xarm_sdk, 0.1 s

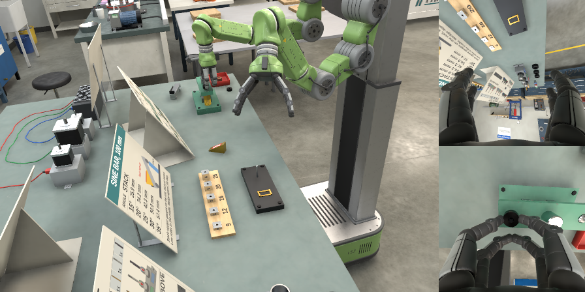R 543 -191 124, 0 0 -100, -3 -100 0, 21, tips 18 -19 146, 18 17 146, -18 5 142, -18 -5 142. L 535 436 285, 30 57 -77, -88 47 0, 126, tips 18 74 147, 18 -74 147, -18 -74 147, -18 74 147. Base. Camera 851 1256 737, -18 -82 -54, -96 27 -8
right.set_servo_cartesian([542.7, -191.0, 124.4, -180.0, 0.2, -1.8])
right.set_gripper_position(139)
right.move_thumb(18.0, -19.2, 146.4)
right.move_index(18.4, 17.5, 146.3)
right.move_middle(-18.4, 5.1, 141.8)
right.move_ring(-18.4, -5.1, 142.2)
left.set_servo_cartesian([534.8, 435.5, 284.6, -179.8, 40.0, -118.0])
left.set_gripper_position(850)
left.move_thumb(18.4, 74.0, 146.6)
left.move_index(18.4, -74.1, 146.5)
left.move_middle(-18.4, -74.1, 146.5)
left.move_ring(-18.4, 74.1, 146.5)
base.move(0.0, 0.0, 0.0)

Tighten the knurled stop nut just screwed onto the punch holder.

right.set_servo_cartesian([544.6, -183.2, 124.8, -180.1, -0.3, -28.3])
right.set_gripper_position(36)
right.move_thumb(18.2, 11.5, 130.5)
right.move_index(18.4, -24.5, 121.3)
right.move_middle(-18.4, -21.4, 124.2)
right.move_ring(-18.4, 22.9, 124.2)
